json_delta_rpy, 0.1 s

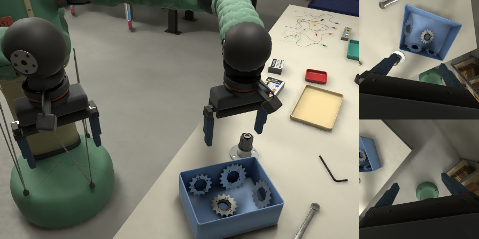R 886 -9 243, 0 0 -100, 0 -100 0, 110. L 957 328 194, 0 0 -100, -16 -99 0, 110. Camera 1383 -39 690, -67 37 -64, 48 88 1

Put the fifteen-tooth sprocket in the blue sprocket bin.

{"done": true}
